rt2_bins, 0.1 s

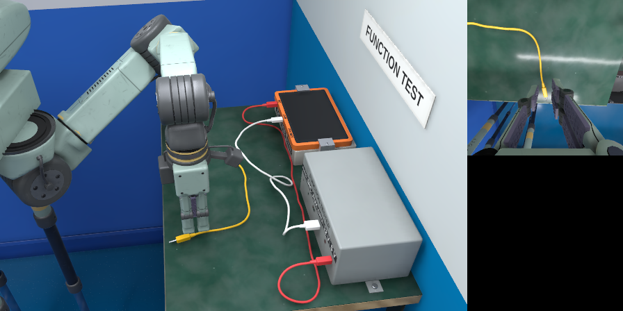R 569 -106 61, 1 0 -100, 28 -96 0, 24. Base. Camera 698 -650 685, -8 75 -66, 99 10 0

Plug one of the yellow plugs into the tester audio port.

0 126 128 125 128 128 137 204 128 128 128
